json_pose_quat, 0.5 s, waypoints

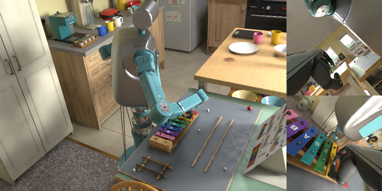R 271 -263 57, 9 8 -99, -65 76 0, 2, tips 18 34 106, 20 57 108, 7 45 63. L 159 321 182, 59 -49 -64, -49 41 -77, 19, tips 16 -23 106, 17 -71 108, 7 -44 74. Base. Camera 46 -1584 1098, -1 84 -54, 99 -5 -9
{"right": {"position": [0.271, -0.263, 0.057], "rotation": [0.057, -0.345, 0.937, 0.023], "gripper": 0.002, "thumb": [0.018, 0.034, 0.106], "index": [0.020, 0.057, 0.108], "middle": [0.007, 0.045, 0.063]}, "left": {"position": [0.159, 0.321, 0.182], "rotation": [0.180, -0.384, 0.821, -0.382], "gripper": 0.019, "thumb": [0.016, -0.023, 0.106], "index": [0.017, -0.071, 0.108], "middle": [0.007, -0.044, 0.074]}, "base": [0.000, 0.000, 0.000]}

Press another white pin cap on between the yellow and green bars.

{"right": {"position": [0.270, -0.264, 0.051], "rotation": [0.057, -0.345, 0.937, 0.022], "gripper": 0.000, "thumb": [0.019, 0.049, 0.099], "index": [0.022, 0.040, 0.097], "middle": [0.007, 0.045, 0.062]}, "left": {"gripper": 0.020}}
